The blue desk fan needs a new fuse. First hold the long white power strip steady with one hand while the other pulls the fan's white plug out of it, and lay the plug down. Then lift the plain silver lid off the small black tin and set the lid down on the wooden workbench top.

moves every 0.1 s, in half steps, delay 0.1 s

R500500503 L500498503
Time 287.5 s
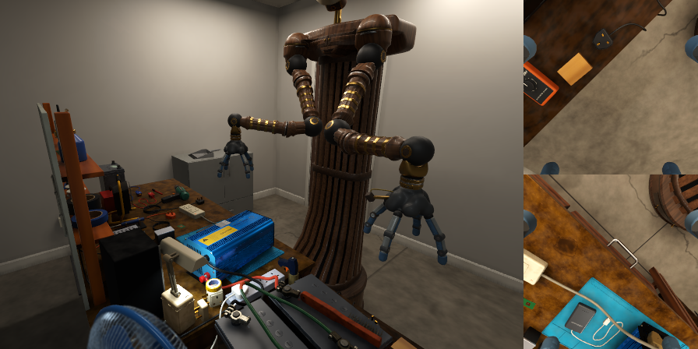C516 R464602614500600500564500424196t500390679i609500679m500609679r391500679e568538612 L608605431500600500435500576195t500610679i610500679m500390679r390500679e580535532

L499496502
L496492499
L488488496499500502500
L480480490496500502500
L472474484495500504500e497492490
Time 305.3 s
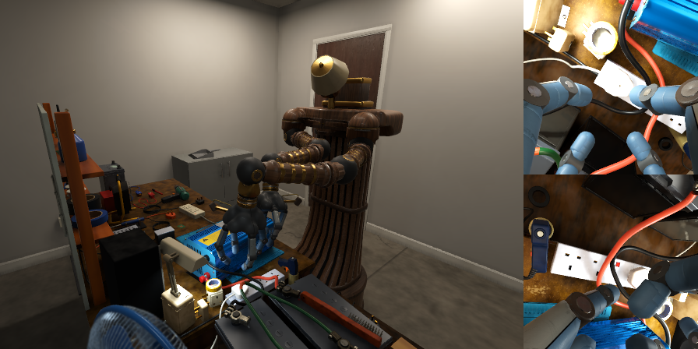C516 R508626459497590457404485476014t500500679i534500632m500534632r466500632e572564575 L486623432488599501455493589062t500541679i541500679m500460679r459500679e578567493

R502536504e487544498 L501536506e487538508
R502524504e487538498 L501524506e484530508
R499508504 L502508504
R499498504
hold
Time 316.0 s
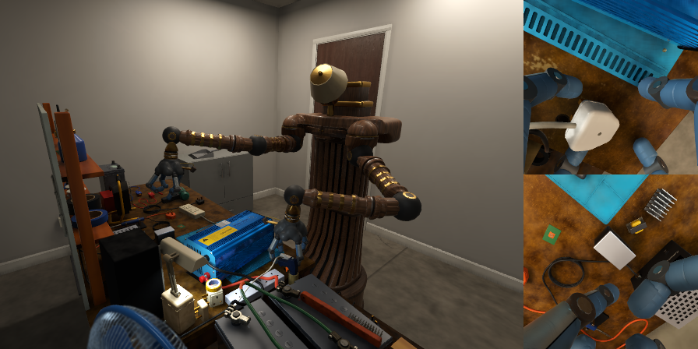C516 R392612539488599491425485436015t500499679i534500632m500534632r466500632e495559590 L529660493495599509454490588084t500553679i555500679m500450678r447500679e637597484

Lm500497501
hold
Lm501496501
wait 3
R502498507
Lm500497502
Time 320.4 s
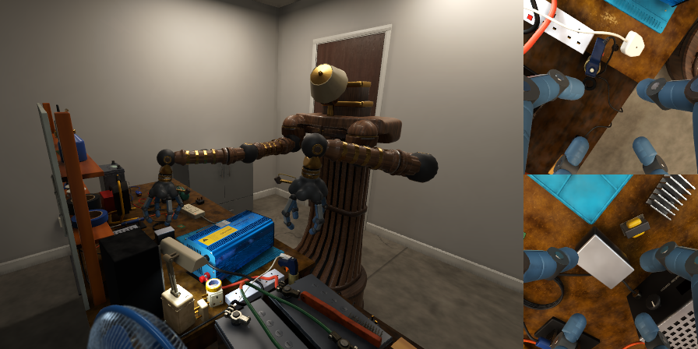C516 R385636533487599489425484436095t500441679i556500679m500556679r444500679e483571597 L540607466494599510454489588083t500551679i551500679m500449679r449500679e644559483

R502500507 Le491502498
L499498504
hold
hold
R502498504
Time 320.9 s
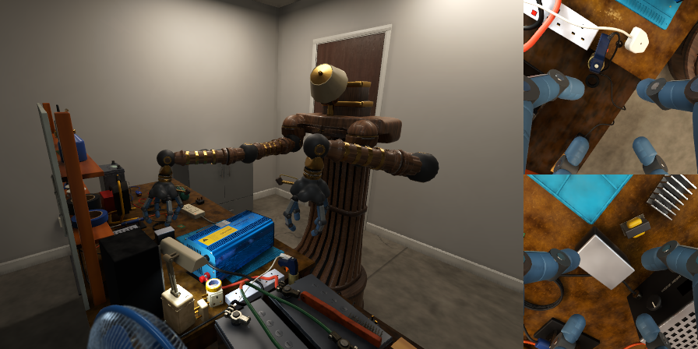C516 R385637533487599489425483436094t500443679i557500679m500557679r443500679e483571597 L541608465495599509454489588083t500551679i551500679m500449679r449500679e644559483

R504498505 L499496504
hold
hold
R507526508
R510554507
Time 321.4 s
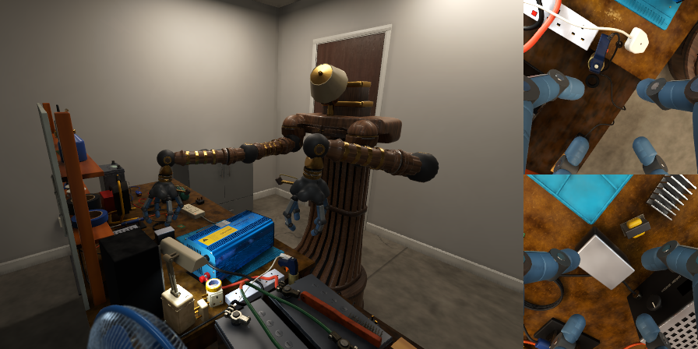C516 R385637533487599489425483436094t500443679i557500679m500557679r443500679e483571596 L541607465495599509454490588083t500551679i551500679m500449679r449500679e644559483

R508562506500502500500 L500498503
R504554505t500503500i497500500m500497500r503500500
R502542507t500509500i491500500m500491500r508500500
R502528507t500512500i488500500m500488500r512500500
R502514504t500512500i488500500m500488500r512500500
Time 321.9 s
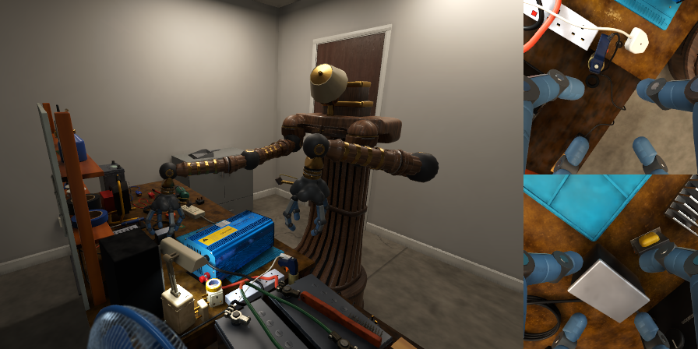C516 R386653534487599489425484436080t500451679i550500679m500550679r450500679e485580595 L541607465495599509454490588083t500551679i551500679m500449679r449500679e644559483

Rt500505500i487500500m500501500r512500500
R502502504t500499499i487500500r512500500
Ri487500500r512500500
R502502504i487500499r513500500
R502500504t500502500i498500499m500497499r503500499
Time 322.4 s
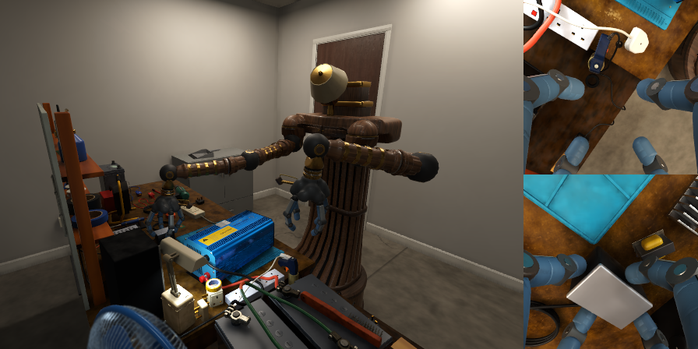C516 R386654534488599489425484436081t500451679i533500679m500552679r466500679e485581596 L541607465495599509454490588083t500551679i551500679m500449679r449500679e644559483

Rt500514496i485500492m500480494r515500492
R504500505t500530487i464500476m500458481r536500476
Rt500542477i448500458m500442464r551500459
Rt500542477
Rm500445466r549499461
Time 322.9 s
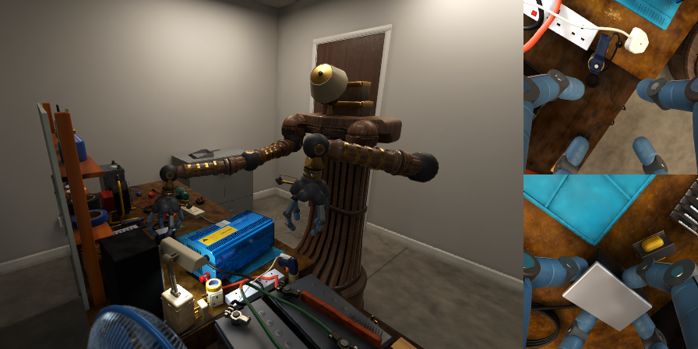C516 R386654534488599489425484436073t500455678i530500677m500547678r470500677e485581595 L541607465495599509454490588083t500551679i551500679m500449679r449500679e644559483

Ri450499461r549499462
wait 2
R502494507t500536481i455499468m499450472r543499469
R503490510t500531485i462499475m499456478r537499476
R504490518t500526489i468499481m499464484r530499482
R506496525t500522491i473499485m500469487r526499486
R506502522t500520492i476499487m500471489r523499488e504500495
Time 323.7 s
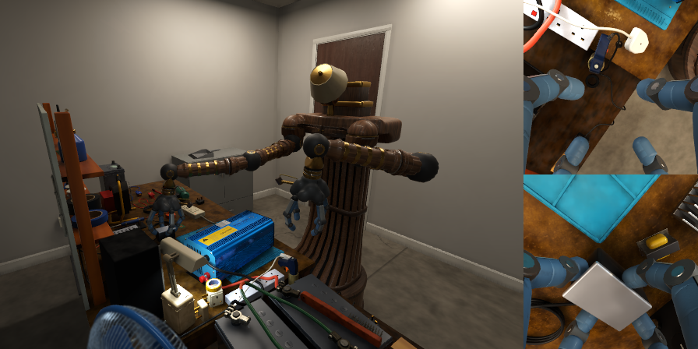C516 R386653536487599489425483436074t500454678i530500677m500548678r469500677e487581594 L541607465495599509454490588083t500551679i551500679m500449679r449500679e644559483

R504504515t500515495i482499491m500479493r517499492
R504500508t500505498i494500497m500493498r506500497
Rt500500499i500501500m500501500r500501500
R502498504501500498500t500499500i501500500m500501500r499500500
Rt500499500i501500500m500501500r499500500
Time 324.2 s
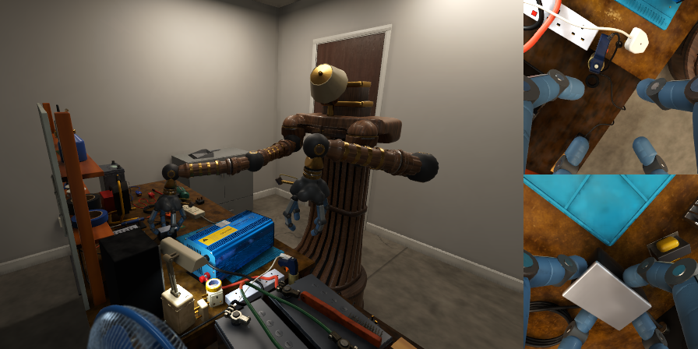C516 R387654538488599489425484436078t500452678i532501678m500550678r467500678e490581592 L541607465495599509454490588083t500551679i551500679m500449679r449500679e644559483

Rt500498500i502500500m500501500r499500500
R502496504t500495500i507500500m500505500r493500500
R504496505t500488500i520500500m500513500r480500500
R504496505501500498500t500484501i527500501m500516500r473500501
R505496506502500497500t500482501i528500501m500518500r473500501
